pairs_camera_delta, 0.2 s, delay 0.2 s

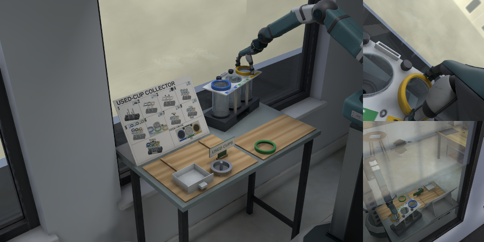R 324 -265 2159, 3 86 52, -59 -40 70, 89, tips 14 -5 124, 22 99 126, 4 98 125. Base. Camera 1077, -3 -87 -50

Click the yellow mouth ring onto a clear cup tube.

position x=+1 y=+13 z=+8 rotation rx=-0.2 ry=+0.0 rz=-0.1 grip=-15 thumb thumb_x=+3 thumb_y=+36 thumb_z=+0 index index_x=-1 index_y=-22 index_z=+2 middle middle_x=+1 middle_y=-11 middle_z=+0 | base forward=+0 left=+0 turn_left=+0.0
